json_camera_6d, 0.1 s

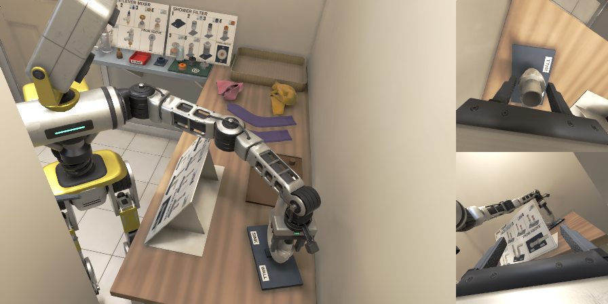R -446 189 909, 99 -14 -9, 10 92 -39, 110. L 167 274 907, -10 74 67, -99 -3 -12, 61. Base. Camera 923, 10 -74 -67
{"right": {"position": [-0.446, 0.189, 0.909], "rotation": [-0.137, -0.373, -0.918, 0.097, 0.917, -0.387], "gripper": 0.110}, "left": {"position": [0.167, 0.274, 0.907], "rotation": [0.069, 0.673, -0.736, -0.993, -0.026, -0.117], "gripper": 0.061}, "base": [0.000, 0.000, 0.000]}

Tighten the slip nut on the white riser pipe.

{"right": {"position": [-0.446, 0.189, 0.909], "rotation": [-0.137, -0.373, -0.918, 0.097, 0.917, -0.387], "gripper": 0.110}, "left": {"position": [0.167, 0.274, 0.908], "rotation": [0.509, 0.613, -0.605, -0.855, 0.279, -0.437], "gripper": 0.061}, "base": [0.000, 0.000, 0.000]}
